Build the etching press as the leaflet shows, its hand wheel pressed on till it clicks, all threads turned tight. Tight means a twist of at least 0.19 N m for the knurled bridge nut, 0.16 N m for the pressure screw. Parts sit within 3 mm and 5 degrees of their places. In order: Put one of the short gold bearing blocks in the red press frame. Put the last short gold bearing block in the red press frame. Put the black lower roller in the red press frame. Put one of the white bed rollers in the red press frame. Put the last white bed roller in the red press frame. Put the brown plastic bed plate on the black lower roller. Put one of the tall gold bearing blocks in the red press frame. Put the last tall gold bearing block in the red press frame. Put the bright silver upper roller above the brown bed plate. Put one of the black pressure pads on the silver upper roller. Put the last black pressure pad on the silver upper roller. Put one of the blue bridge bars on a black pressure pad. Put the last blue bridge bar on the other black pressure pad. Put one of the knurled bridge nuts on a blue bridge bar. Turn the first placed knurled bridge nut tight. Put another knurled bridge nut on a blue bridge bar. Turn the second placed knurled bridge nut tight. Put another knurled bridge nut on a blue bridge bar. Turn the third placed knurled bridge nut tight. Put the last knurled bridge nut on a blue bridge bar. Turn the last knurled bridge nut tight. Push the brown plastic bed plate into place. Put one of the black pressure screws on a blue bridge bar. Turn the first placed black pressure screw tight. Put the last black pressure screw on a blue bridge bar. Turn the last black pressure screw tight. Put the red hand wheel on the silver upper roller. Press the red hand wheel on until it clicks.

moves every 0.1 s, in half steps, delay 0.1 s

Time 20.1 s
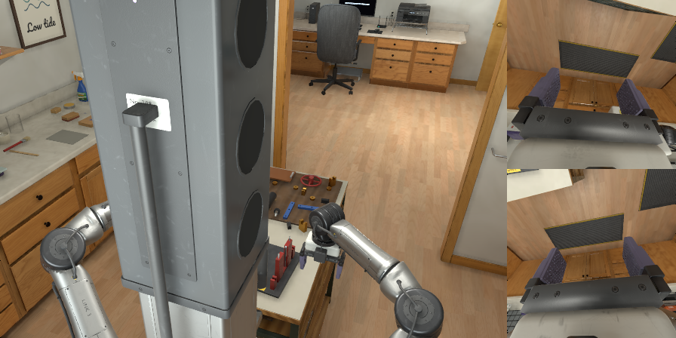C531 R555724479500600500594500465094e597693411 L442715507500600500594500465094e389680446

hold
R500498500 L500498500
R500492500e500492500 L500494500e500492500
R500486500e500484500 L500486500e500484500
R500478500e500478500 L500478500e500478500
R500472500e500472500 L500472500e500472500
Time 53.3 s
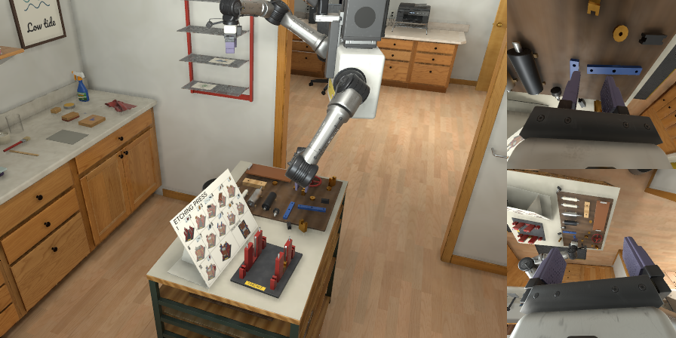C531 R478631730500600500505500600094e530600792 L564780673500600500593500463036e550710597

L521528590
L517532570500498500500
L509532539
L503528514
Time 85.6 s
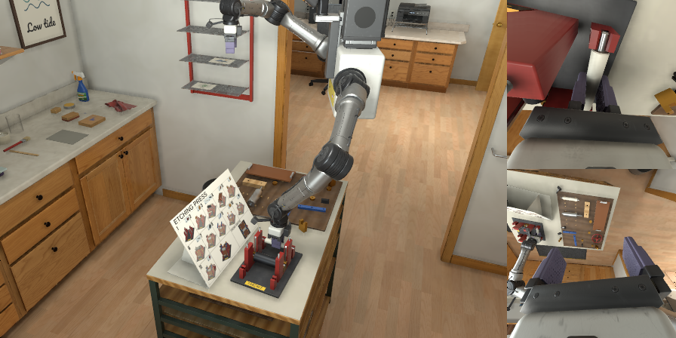C531 R479631730500600500505500600094e530600792 L531792585500600500542500591019e573679561

hold
hold
L500502500500500500511
hold
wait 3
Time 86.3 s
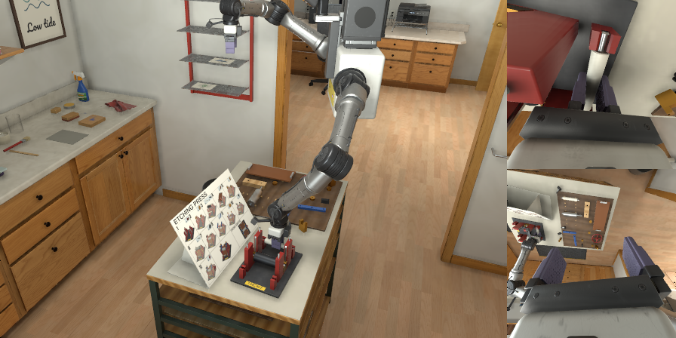C531 R479631730500600500505500600094e530600792 L531792585500600500542500591023e573680561

hold
hold
hold
L499480504500502500500
L498462512500506500510
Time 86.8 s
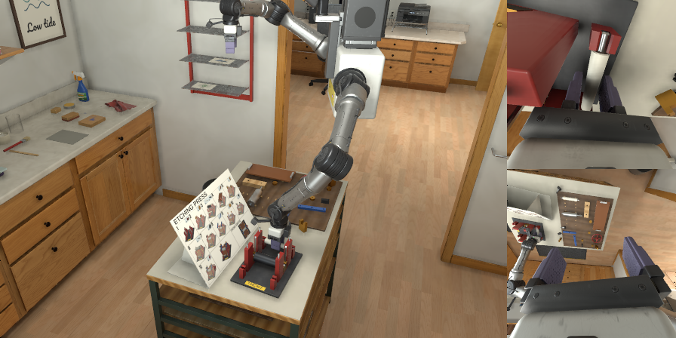C531 R478631731500600500505500600094e530600792 L531792585500600500542500591030e572680561

L493460544500516500500
L489472583500528500500
L485486607500538500500
L482498608500540500500
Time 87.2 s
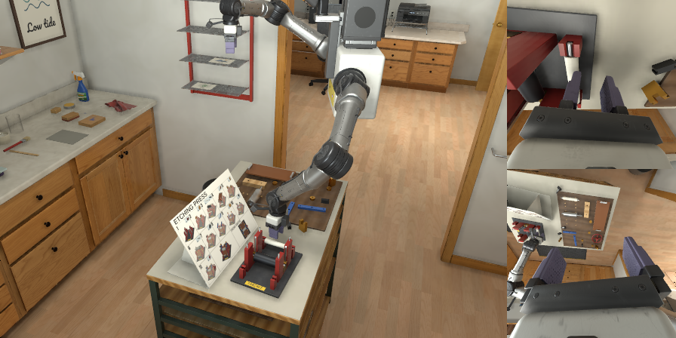C531 R478631731500600500505500600094e530600792 L529785597500600500555500583039e572678560

L479502607500538500500e450536538
L479502607500538500500
L474502603500540500500
L473504601500540500500
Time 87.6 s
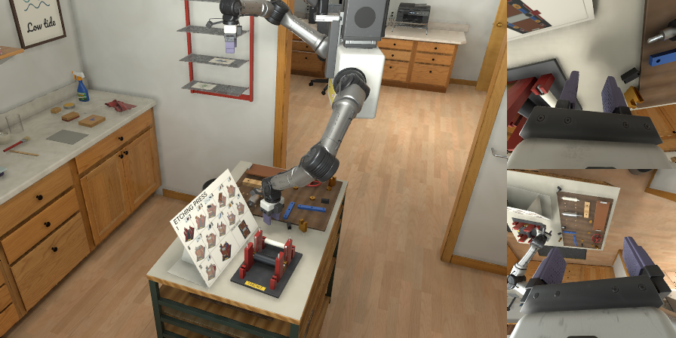C531 R478631730500600500505500600094e530600792 L525785619500600500577500564040e563685568

L466502600500538500500
L463502597500538500500
L457504595500540500500e436524566
L452504591500540500500
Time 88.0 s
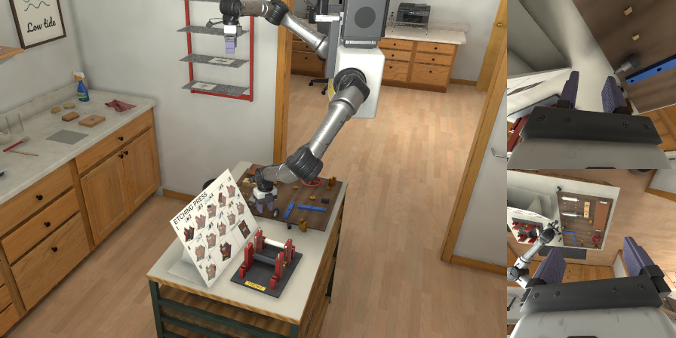C531 R479631730500600500505500600094e530600792 L517786640500600500592500539040e551693579

L445500589500538500500
L443500588500538500500
L437502586500538500500
L434504585500538500500
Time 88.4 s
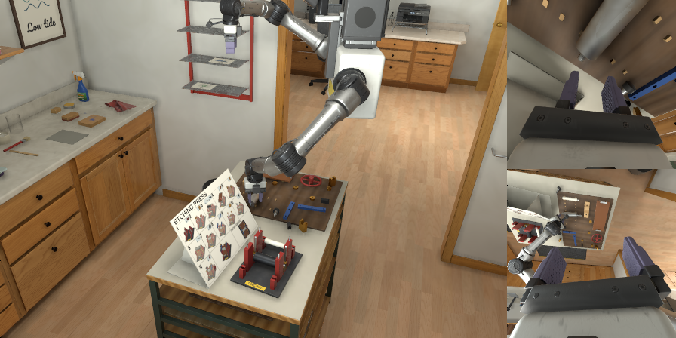C531 R478631730500600500505500600094e530600792 L506786659501600500599499511040e538697595

L431502581499540502500
L429502581501540503500
L426506577502538501500
L429512573500536500500
